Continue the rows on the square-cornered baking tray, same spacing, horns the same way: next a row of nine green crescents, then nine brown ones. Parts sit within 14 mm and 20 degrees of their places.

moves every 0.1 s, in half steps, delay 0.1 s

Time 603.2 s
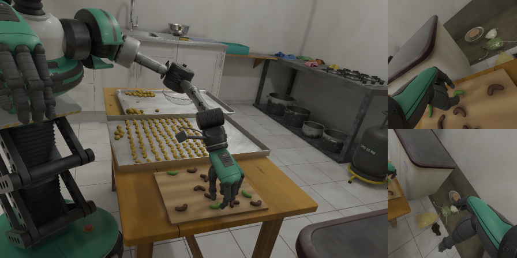C525 R444537345501600500577499437096t515488623i521606624m504606625r487607622l472604602e359534327 L533612391500600500443500582011t515471625i515435625m507456574r490460566l478461559e494558491

L499516502t500494499
L499510502t500494500i501505500
L499508502i501505500
Lt500497500i501506500
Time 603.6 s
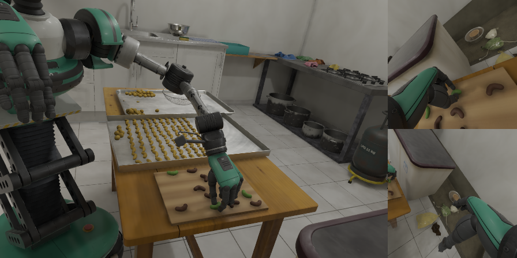C525 R444537345501600500577499437096t515488623i521606624m504606625r487607622l472604602e359533327 L533614390500600500443501582002t515464624i515439626m507456574r490460566l478461559e494559491

Lt500501500
Lt500495498i501506498r500500499
Lt501493498i501507497m500500497r500500497l501500498
L499508504t500491498i501508497
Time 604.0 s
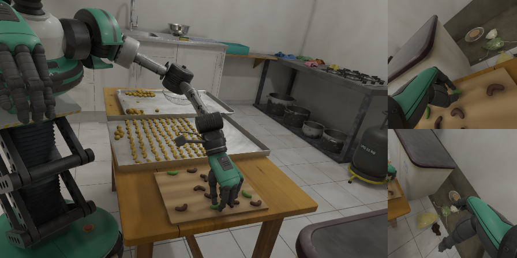C525 R444537345501600500577499437096t515488623i521606624m504606625r487607622l472604602e359534327 L533614390501600499443501582001t515464625i516441626m507456574r490460566l478461559e494559491

L499504504t500493499m500500497r500500497l501500497
L499492504m500500497r500500497
L499480504m500500497l500500498
L499470502t501494498m500500497r500499498l500499498
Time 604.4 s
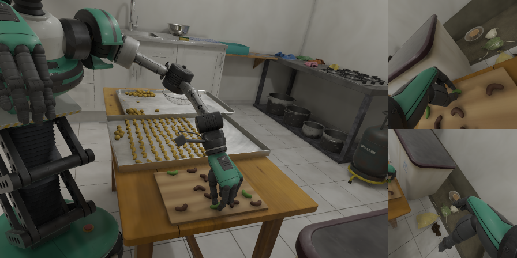C525 R444537345501600500577499437096t515488623i521606624m504606625r487607622l472604602e359534327 L533613391500600500443500582000t515462625i516441626m507456570r490460562l479461556e494559491

L500472500
hold
L500494500m500500498r500499499l500500499
hold
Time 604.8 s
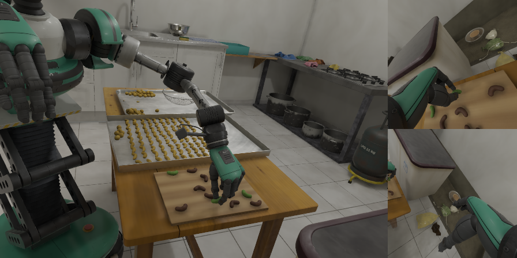C525 R444537345501600500577499437096t515488623i521606624m504606625r487607622l472604602e359533327 L533609391500600500443500582000t515462625i516442626m507456568r490460560l478460554e494557492

L500498500
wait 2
L498482516500496500500
L497468537500488500500
L496468571500476500500e498474567
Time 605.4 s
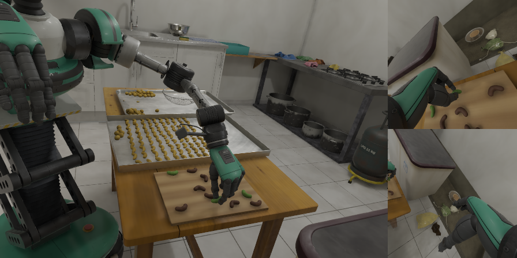C525 R444537345501600500577499437096t515488623i521606624m504606625r487607622l472604602e359534327 L533609391500600500443500582000t515462625i516442626m507456566r490459560l478460554e494557493

L495482600500468500500
L495492617500462500500
L494498619500460500500
L494500619500460500500
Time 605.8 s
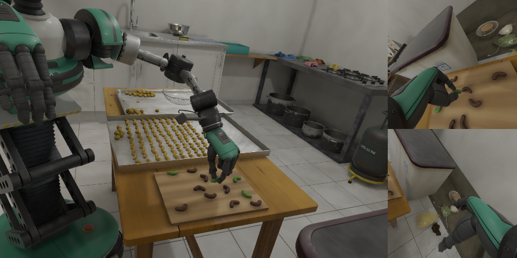C525 R444537345501600500577499437096t515488623i521606624m504606625r487607622l472604602e359534327 L532604409500600500427500568000t515462625i516442626m507456566r490459560l478460554e492552509

L494500621502460501500
L494500621502460501500
L494500621501458503500
L493498623499458502500
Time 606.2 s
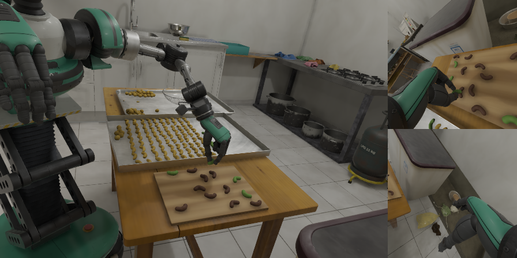C525 R444537345501600500577499437096t515488623i521606624m504606625r487607622l472604602e359534327 L530604433501600500411501545000t515462625i516442626m507456566r490459560l478460554e485544526

L493498623500460500500
L494500621502460501500
L494500621502460501500
L494500621502460501500
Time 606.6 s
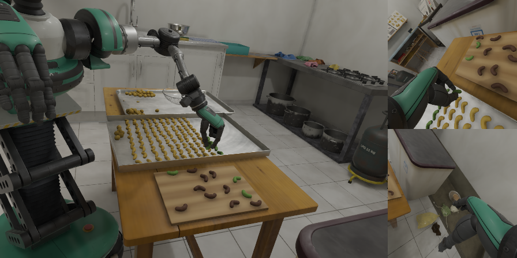C525 R444537345501600500577499437096t515488623i521606624m504606625r487607622l472604602e359534327 L529603458501600500402501518000t515462625i516442626m507456566r490459560l478460554e475532539

L494498621502460501500e442446537
L494500621501460503500
L494498621500460500500
L492500620502460501500
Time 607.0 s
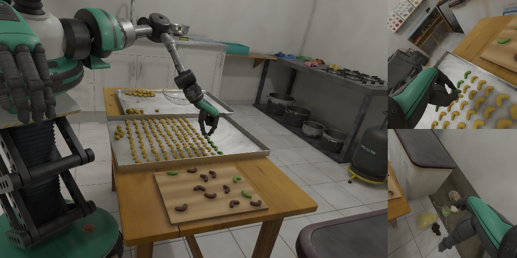C525 R444537345501600500577499437096t515488623i521606624m504606625r487607622l472604602e359533327 L527604479500600500400500493000t515462625i516442626m507456566r490459560l478460554e464520547

L492500618502462501500
L493506616502474501500
L494516608502488501500
L494536578
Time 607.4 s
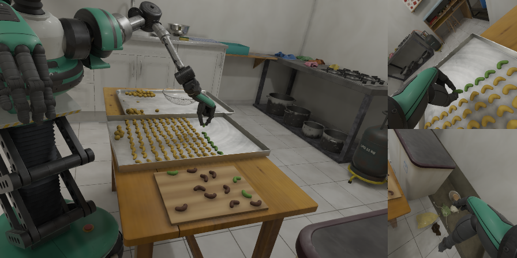C525 R444537345501600500577499437096t515488623i521606624m504606625r487607622l472604602e359533327 L525604506500600500406500465000t515462625i516442626m507456566r490459560l478460554e453511550

L497552545
L498550516500500500500
L501538504t501495499i501505499
L500522500t500498500i500502500
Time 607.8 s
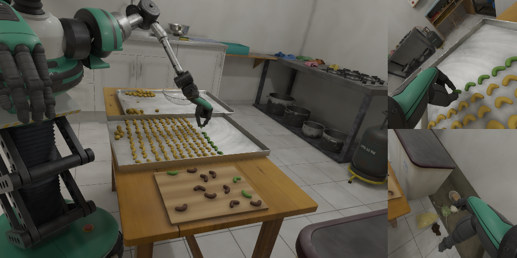C525 R444537345501600500577499437096t515488623i521606624m504606625r487607622l472604602e359533327 L525613517500600500407500464000t515462625i516442626m507456566r490459560l478460554e452510550

L500510500t500501500i500499500
Lt500501500i500499500
L502500501t500502499i500498499
Lt500502500i500497500
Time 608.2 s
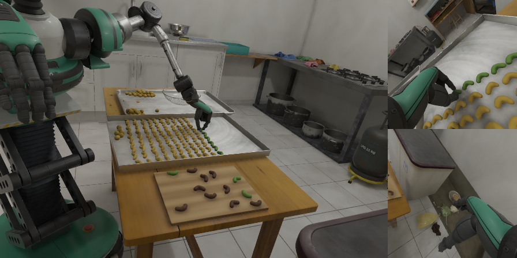C525 R444537345501600500577499437096t515488623i521606624m504606625r487607622l472604602e359533327 L525616517500600500407500464000t515464625i516441626m507456566r490459560l478460554e453512550

Lt500507500i499495500m500500501r500500501l500500501
Lt500506500m500499503r500501503l501501502
Lt500504500i500498500m499499504r500502503l501501504
Lm499499504r500502503l501501504
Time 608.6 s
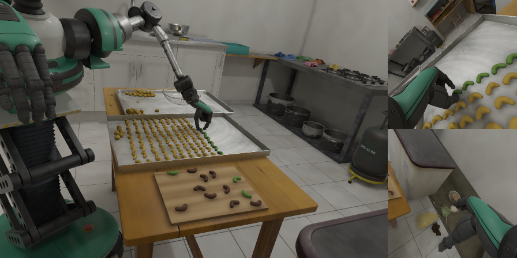C525 R444537345501600500577499437096t515488623i521606624m504606625r487607622l472604602e359533327 L525616517500600500407500464006t515468625i515437626m507456567r490459560l478460554e454512550

L500486500t500502500i500499500r500500502l500500503
L500464500m500500502r500500502l500500502e477488505
L505446480500498500500m500500502
L514440450500494500500r500500502
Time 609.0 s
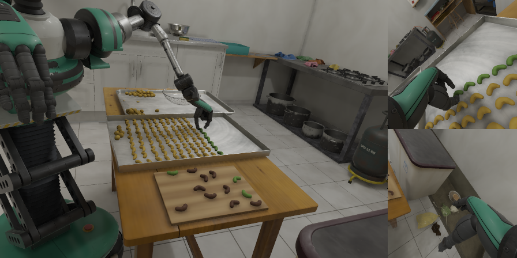C525 R444537345501600500577499437096t515488623i521606624m504606625r487607622l472604602e359533327 L525613517500600500407500464011t515471625i515435626m506455571r490460564l479461559e452511551

L523452417500492500500m500500501r500499501
L528474397500492500500m500501501r500499501
L528494389498490499500
L529500387498488499500m500501501
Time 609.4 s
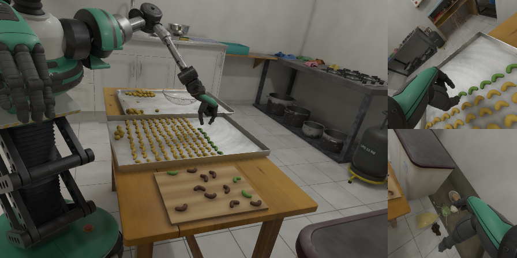C525 R444537345501600500577499437096t515488623i521606624m504606625r487607622l472604602e359533327 L529604503500600500408500460012t515472625i515435626m506455573r490460566l479461559e457514549

L529500387500488500500m500501501
L528500385500490500500
L528502385501490498500
L529502387501490498500
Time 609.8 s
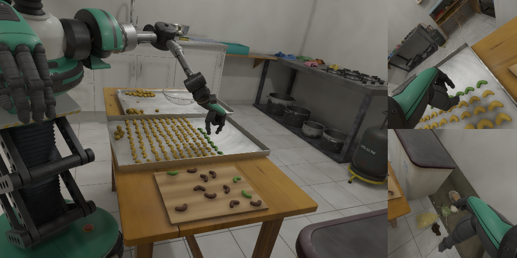C525 R444537345501600500577499437096t515488623i521606624m504606625r487607622l472604602e359533327 L534603483500600500411500453011t515472625i515435626m506457574r490460566l479461559e474530540

L529500387501488498500
L527500387500488500500e557564399
L527500387498490499500
L527500387501490498500
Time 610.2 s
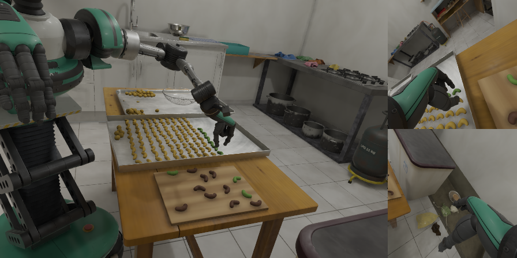C525 R444537345501600500577499437096t515488623i521606624m504606625r487607622l472604602e359533327 L541604458500600500416500446011t515472625i515435626m506457574r490460566l479461559e488546522

L527502387501490498500
L527500387501490498500
L528500389499490497500
L527500393499492497500
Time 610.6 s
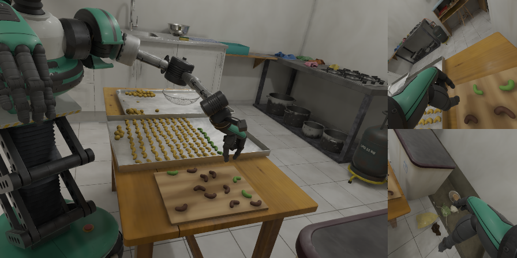C525 R444537345501600500577499437096t515488623i521606624m504606625r487607622l472604602e359533327 L547604435499600501420500440011t515472625i515435626m506457574r490460566l479461559e494554498

L524502402e499496387
L520504418e495492405
L517508440501500498500e492494427
L511516463
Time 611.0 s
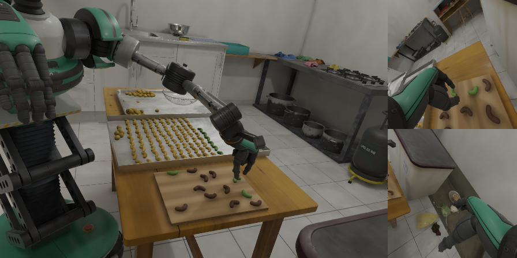C525 R444537345501600500577499437096t515488623i521606624m504606625r487607622l472604602e359533327 L552604415500600500422500437011t515472625i515435626m506457574r490460566l479461559e495555475

L507514481
L503510492
L501506498498500499500
hold
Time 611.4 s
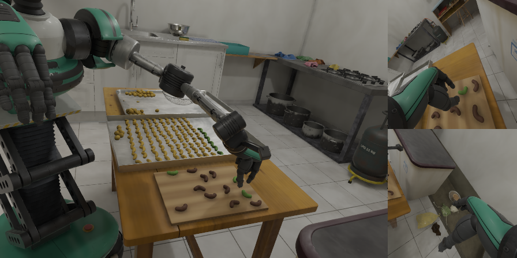C525 R444537345501600500577499437096t515488623i521606624m504606625r487607622l472604602e359533327 L554607409500600501422500437011t515472625i515435626m506457574r490460566l479461559e493555468

hold
hold
L506514494
L514530486
L509536486
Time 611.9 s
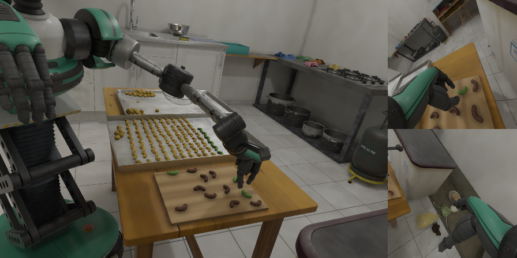C525 R444537345501600500577499437096t515488623i521606624m504606625r487607622l472604602e359533327 L554608409500600500423500437011t515472625i515435626m506457574r490460566l479461559e493555467

L505530493t500496500i500505500
L500522500t500494500i500507500
L499514502t500494500i500507500
L499510502t500494499i501508499
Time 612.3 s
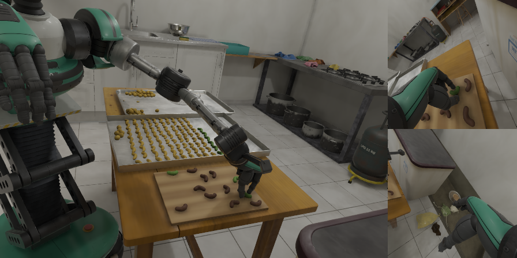C525 R444537345501600500577499437096t515488623i521606624m504606625r487607622l472604602e359533327 L556614407500600500423500437008t515470625i515437626m506457574r490460566l479461559e491557463

L499512502t500493499i501508499
Lt500493499i501507499
Lt501496499i501504499
Lt501493498i501506498m500500497r500500497l500500498
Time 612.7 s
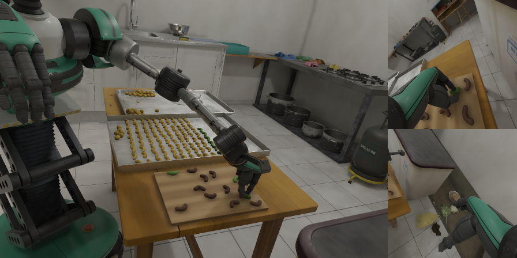C525 R443537345501600500577499437096t515488623i521606624m504606625r487607622l472604602e359533327 L555614406500600499422500437002t515467625i516444626m506457574r490460566l479461559e491557463

hold
L501510503t501491498i501507498m500500497r500500497l501500497
L501506503m500500497r500500497
L501494504m500500497r500500497l501499498
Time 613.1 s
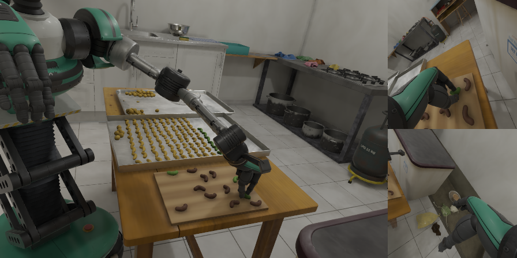C525 R443537345501600500577499437096t515488623i521606624m504606625r487607622l472604602e359533327 L555614406500600499422500437001t515467625i516445626m506457571r490460563l479461557e491557463

L502482505
L501474503m500500497r500499498l500499498
L500472500
L498482499
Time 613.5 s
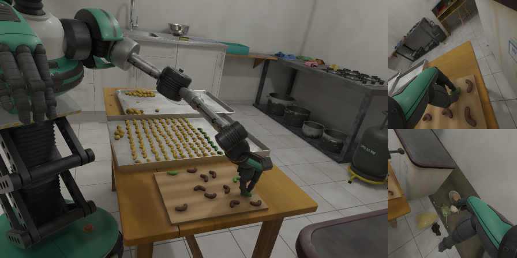C525 R444537345501600500577499437096t515488623i521606624m504606625r487607622l472604602e359533327 L556612407500600500423500437000t515466625i516445626m506457568r490460560l479460555e492556464

L500492500
hold
hold
hold
L497482508500506500500
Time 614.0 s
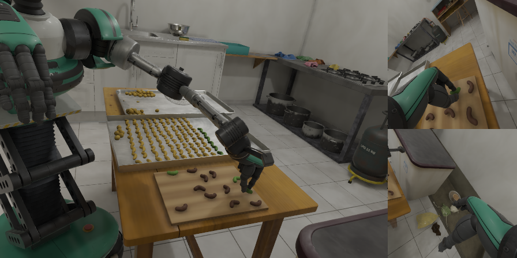C525 R444537345501600500577499437096t515488623i521606624m504606625r487607622l472604602e359533327 L556610407500600500422500437000t515465625i516445626m506457566r490459560l479460554e492556464

L494468517500514500500
L493470532500524500500
L488484545500534500500e517494591
L486492552499540502500e512492604
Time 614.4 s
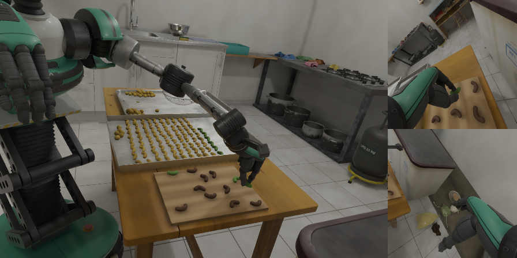C525 R444537345501600500577499437096t515488623i521606624m504606625r487607622l472604602e359533327 L555605410500600500417500444000t515465625i516445626m506457566r490459560l479460554e494555472

L483496553499542502500e506492604
L484500552499542502500e500492597
L486500552499542502500
L486500552499542502500
